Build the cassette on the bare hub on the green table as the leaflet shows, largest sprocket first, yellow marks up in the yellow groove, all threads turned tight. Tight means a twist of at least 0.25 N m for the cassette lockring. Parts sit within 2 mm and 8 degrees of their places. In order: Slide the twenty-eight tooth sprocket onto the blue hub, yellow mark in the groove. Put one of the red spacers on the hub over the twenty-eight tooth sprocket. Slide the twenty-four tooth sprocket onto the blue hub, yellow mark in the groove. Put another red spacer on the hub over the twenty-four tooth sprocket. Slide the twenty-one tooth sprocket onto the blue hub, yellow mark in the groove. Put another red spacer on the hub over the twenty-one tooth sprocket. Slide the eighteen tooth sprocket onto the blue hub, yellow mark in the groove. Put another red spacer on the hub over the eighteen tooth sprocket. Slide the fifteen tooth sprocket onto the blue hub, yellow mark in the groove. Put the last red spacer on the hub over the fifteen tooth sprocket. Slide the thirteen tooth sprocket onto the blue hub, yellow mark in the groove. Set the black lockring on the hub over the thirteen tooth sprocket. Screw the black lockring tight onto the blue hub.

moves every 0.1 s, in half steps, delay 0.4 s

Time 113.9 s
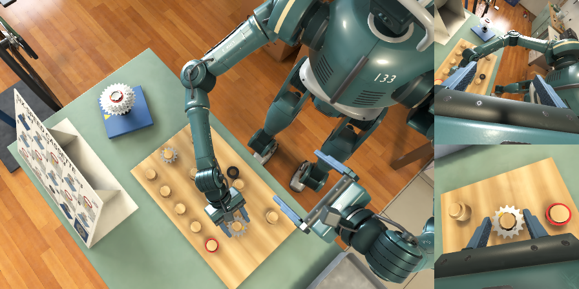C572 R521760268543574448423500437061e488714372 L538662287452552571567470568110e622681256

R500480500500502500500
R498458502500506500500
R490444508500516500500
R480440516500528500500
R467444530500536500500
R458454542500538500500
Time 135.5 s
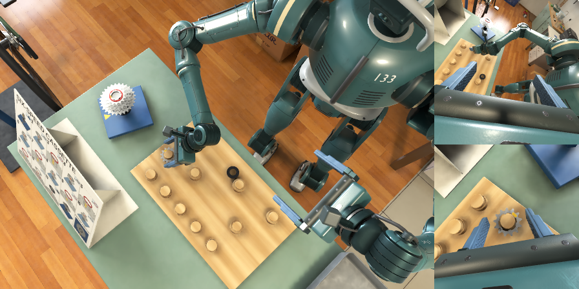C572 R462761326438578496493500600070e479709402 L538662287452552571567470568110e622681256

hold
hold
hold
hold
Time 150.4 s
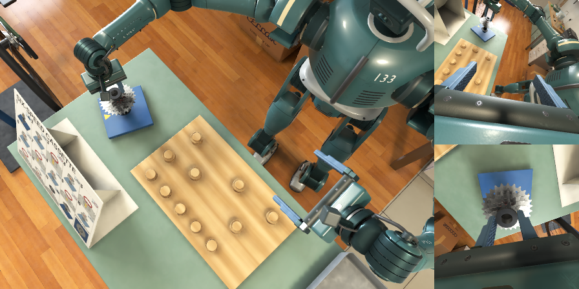C572 R423734367500600500414500449040e475684423 L538662287452552571567470568110e622681256

R498502500
hold
hold
R500502498
hold
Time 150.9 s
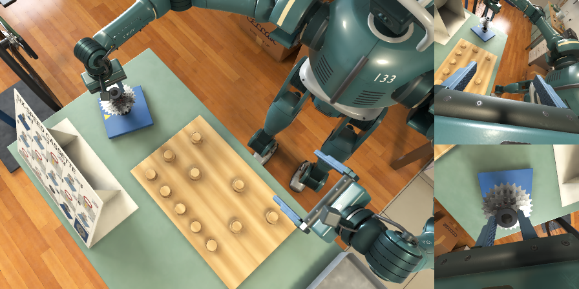C572 R422734368500600500414500449040e475684423 L538662287452552571567470568110e622681256

R502502498
hold
R500500500
hold
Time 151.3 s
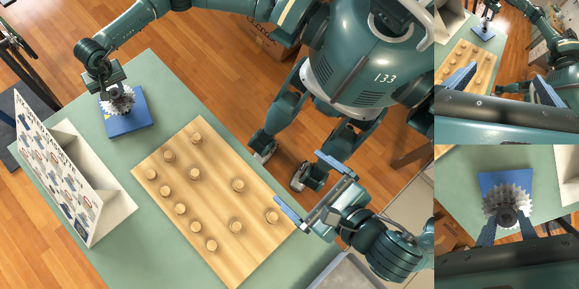C572 R422735368500600500414500450040e475684423 L538662287452552571567470568110e622681256

hold
R500502500
R500502500500508500500
R500500500500546500500
R500500500500586500500
R500500500500604502500
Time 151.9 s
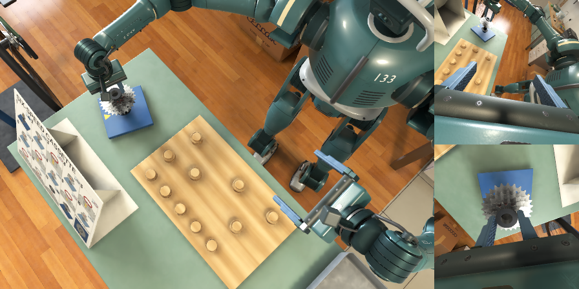C572 R423735368500600500414500449040e475684423 L538662287452552571567470568110e622681256

R500500500500608502500
R500500500500608502500
R500500498500608502500
R502500498502610500500
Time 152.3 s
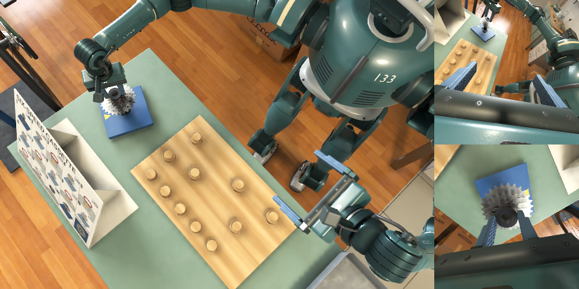C572 R422735368500600500402500479040e475684423 L538662287452552571567470568110e622681256

R502500498502610500500
R502500498502608502500
R502500498502608502500
R503500497500610500500
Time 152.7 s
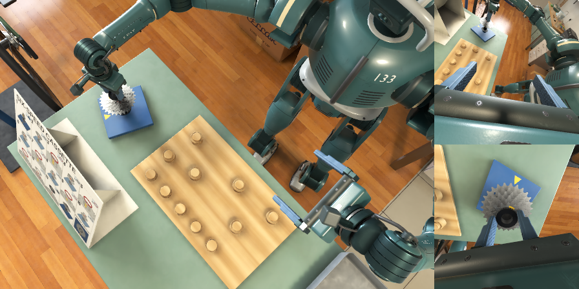C572 R422735368500600499417500555040e475685423 L538662287452552571567470568110e622681256

R503500497500610500500e498496498
R503500497500608500500
R501500496500608500500
R501500496500608500500
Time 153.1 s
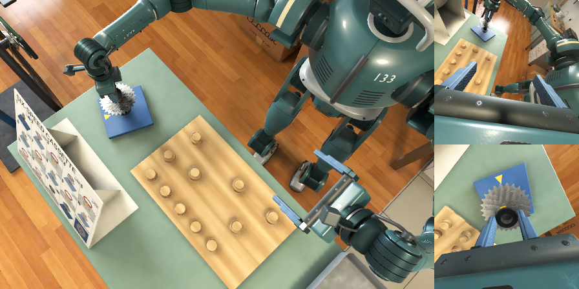C572 R422735368500600500482500598040e475685423 L538662287452552571567470568110e622681256

R501500496500610500500
R501500494500608500500
R501500494500608502500
R499500496500610502500
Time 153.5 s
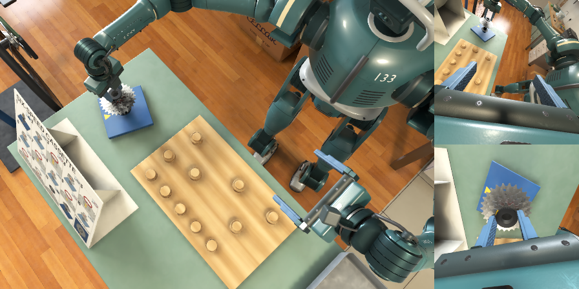C572 R422735368500600500558500581040e475685423 L538662287452552571567470568110e622681256

R499500496498602502500
R499500496498564502500
R499500496498524502500
hold
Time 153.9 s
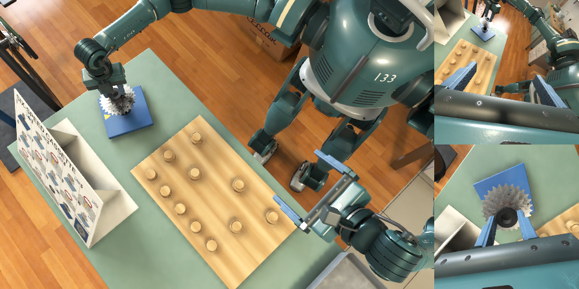C572 R422735368500600501599500515040e475686423 L538662287452552571567470568110e622681256

hold
R497500495500500500512
hold
hold
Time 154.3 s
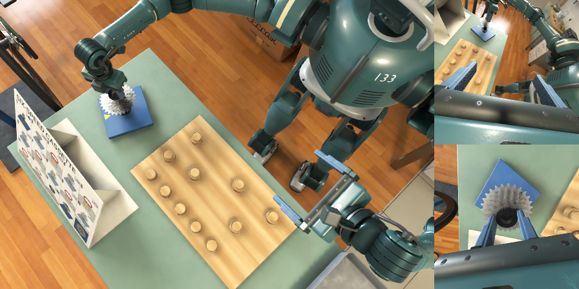C572 R422735368500600500594500466040e475686423 L538662287452552571567470568110e623681256

hold
R500500502500492502500
R502500502500454500500
R502500502500414500500
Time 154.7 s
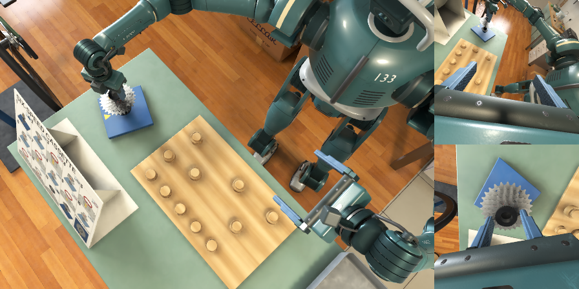C572 R422735367501600500594500466052e475686422 L538662287452552571567470568110e623681256

R500500500500396500500
R500500500500392498500
R500500498500392498500
R500500500500392500500
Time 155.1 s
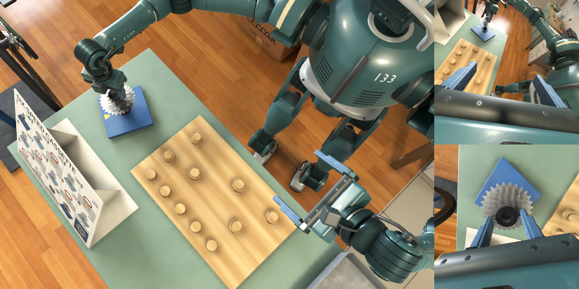C572 R422735368500600500598500479052e475686423 L538662287452552571567470568110e623681256

R500500500500392500500e498488502
R500500500500392498500
R500498500498392498500
R500500500500390498500
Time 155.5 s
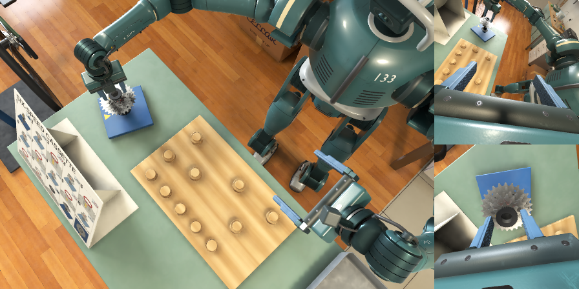C572 R422735368500600500584500553052e475686423 L538662287452552571567470568110e622681256

R500500502500392500500
R500500500500392500500
R500500500500392500500
R500500500500392498500
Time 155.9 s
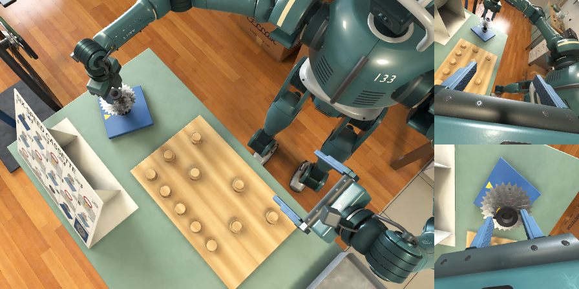C572 R422735368500600500521500598052e475684423 L538662287452552571567470568110e622681256

R500500500500392498500
R500500500498392498500
R500500500498392500500
R500500502500390500500
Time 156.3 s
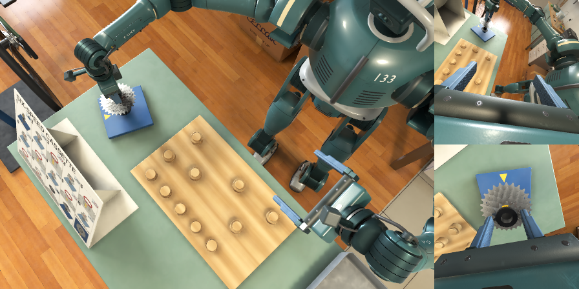C572 R422735368500600500444500583052e475684423 L538662287452552571567470568110e622681256

R500500500500390500500
R500500500500392498500
R500500500500392498500
R500500500500392500500
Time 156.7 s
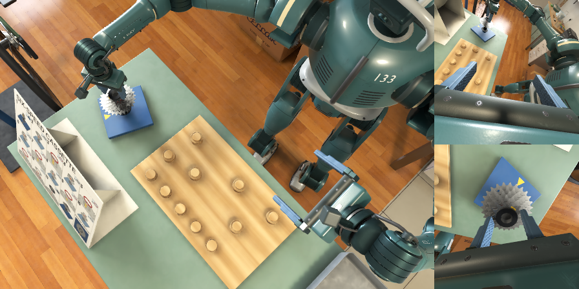C572 R422735368500600500402500518052e475684423 L538662287452552571567470568110e622681256

R500500500500392500500
R500500502500392498500
R500500500500392498500
R500500500500392498500
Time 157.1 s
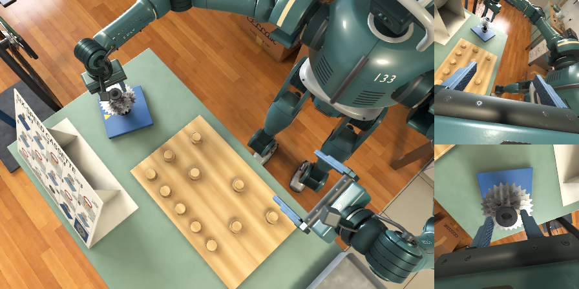C572 R422735368500600500418500442052e475684423 L538662287452552571567470568110e622681256

R500500500500392500500
R500500500500398500500
R500500500500436500500
R500500500500476500500
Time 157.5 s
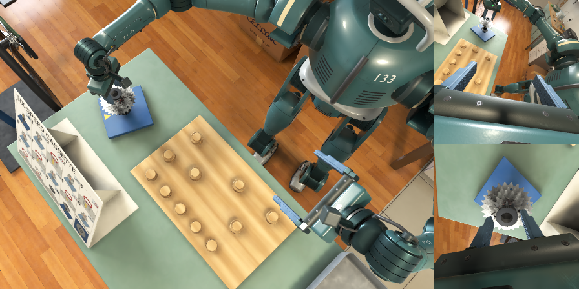C572 R422735368500600500484500401052e475684423 L538662287452552571567470568110e622681256

hold
R500500500500500500477
hold
hold
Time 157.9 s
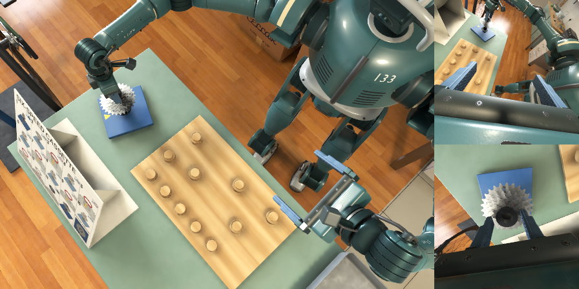C572 R422735368500600500549500413052e475684423 L538662287452552571567470568110e622681256

hold
R500500500500508500500
R500500500500544500500e500496500
R500500500500584500500
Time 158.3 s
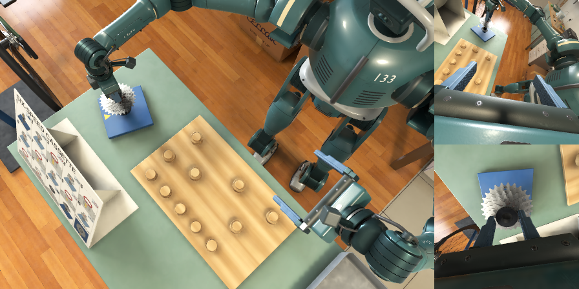C572 R422735368500600500551500414041e475684423 L538662287452552571567470568110e622681256

R500500500500606500500
R500500500500608500500
R500500500500608502500
R500500500500608502500
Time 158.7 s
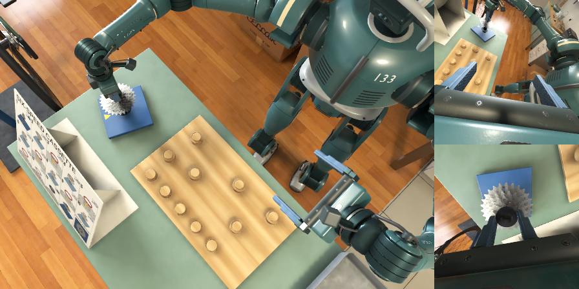C572 R422735368500600500539500408040e475684423 L538662287452552571567470568110e622681256

R500500500500610500500
R500500500500610500500
R500500500500608502500
R500500500500608502500e498492502
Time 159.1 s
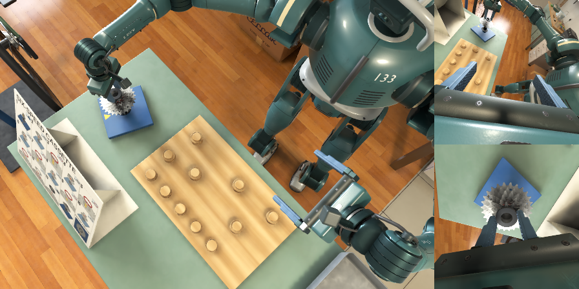C572 R422735368500600500463500407040e475684423 L538662287452552571567470568110e623681256

R500500500502608502500
R500500500502608502500
R500502500500608502500
R500502498500610502500
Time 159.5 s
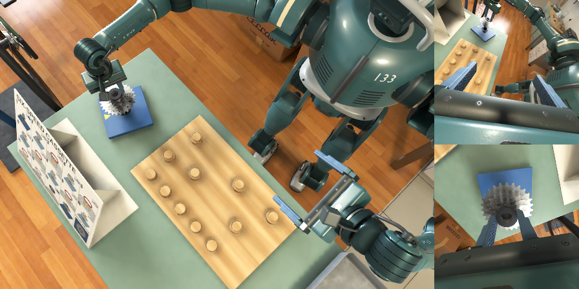C572 R422735368500600500408500462040e475685423 L538662287452552571567470568110e623681256

R500502498502610502500
R500502498502608502500
R500502500502608502500
R500500500500608500500
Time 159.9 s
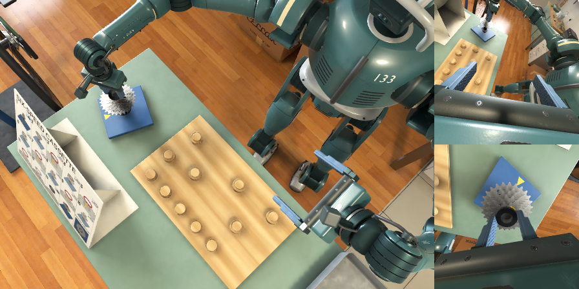C572 R422735368501600500408501539040e475684423 L538662287452552571567470568110e622681256

R500500498500608500500
R500502498502608500500
R498502498502608500500
R498502500502610500500
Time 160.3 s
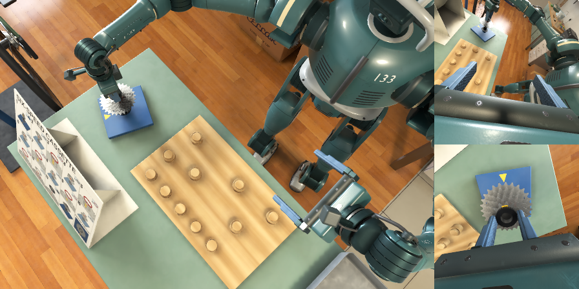C572 R422735368500600500464500593040e475685423 L538662287452552571567470568110e622681256

R498502500500610500500
R498502500500608502500
R498502500502608502500
R498502500500610502500
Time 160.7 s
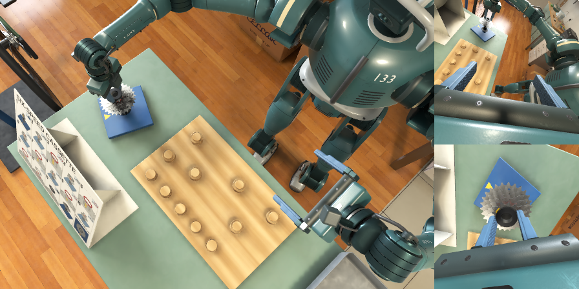C572 R422735368500600500541500591040e475685423 L538662287452552571567470568110e622681256

R498502500500610502500
R498502500500602502500e500492502
R498502500500564502500
hold
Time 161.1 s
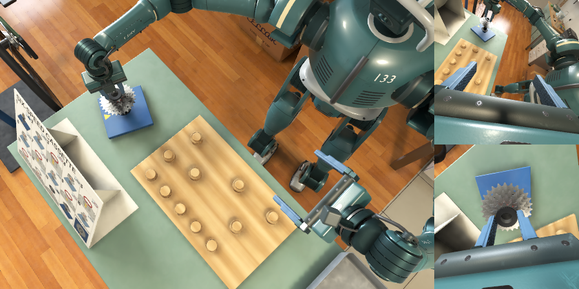C572 R422735368500600500594500534040e475686423 L538662287452552571567470568110e622681256

hold
hold
R498500500500500500512
hold
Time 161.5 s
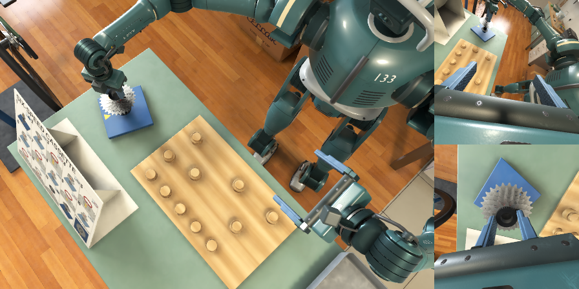C572 R422735368500600500595500468040e475685423 L538662287452552571567470568110e622681256

hold
hold
R502500500500476500500
R500500500500434500500
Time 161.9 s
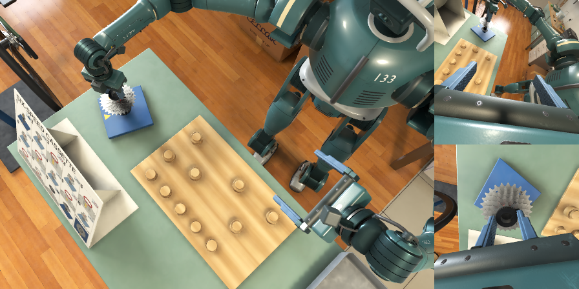C572 R422735368500600500594499466045e475685423 L538662287452552571567470568110e622681256

R500500500500404500500
R500500500500392500500
R500500500500392500500
R500500500500392500500
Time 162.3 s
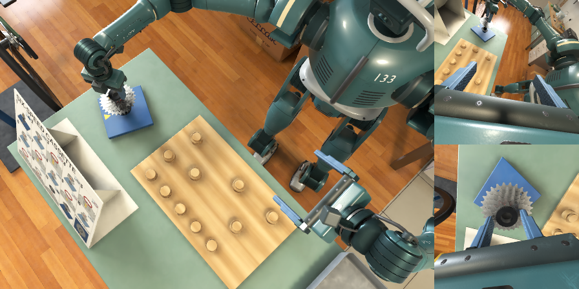C572 R422735368500600500598500479052e475685423 L538662287452552571567470568110e622681256

R500500500500392500500
R500500500500392498500
R500500500500392498500
R500500500500390500500
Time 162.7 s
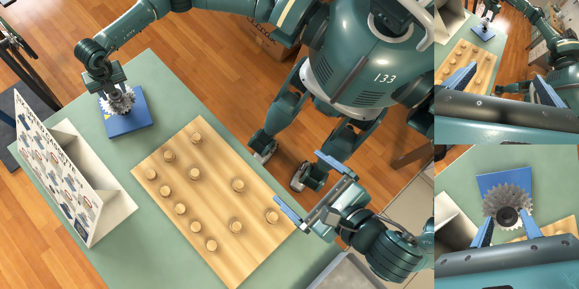C572 R422735368500600500579500562052e475685423 L538662287452552571567470568110e622681256

R500500500500390500500
R502500502500392500500
R500500500500392498500
R500500500500392498500
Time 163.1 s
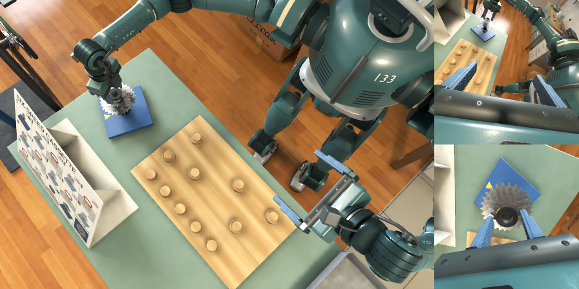C572 R422735368500600500521500598052e475685423 L538662287452552571567470568110e622681256

R500500500500392500500
R500500500498392500500
R500500500500392498500
R500500500500392498500
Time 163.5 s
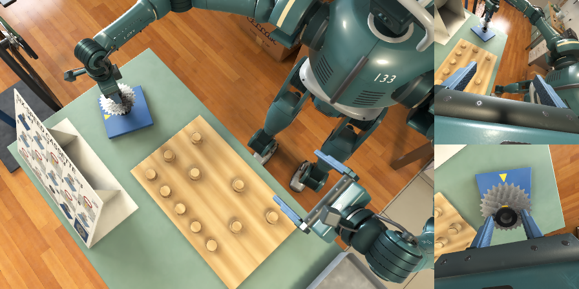C572 R422735368500600500436500577052e475685423 L538662287452552571567470568110e622681256

R500500500500392500500
R500500502498392500500
R500500502500392498500
R500500500500392498500e500492500
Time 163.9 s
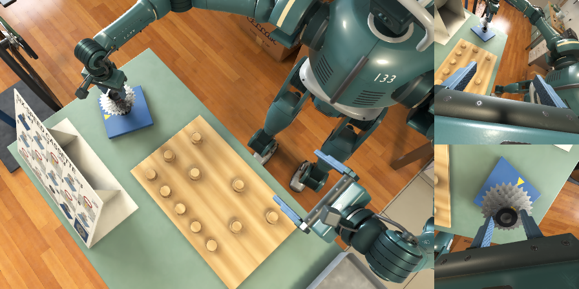C572 R422735368500600500402500518052e475685423 L538662287452552571567470568110e622681256

R500500498500392500500
R500498500500392500500
R500500500500390498500
R498500500500390498500
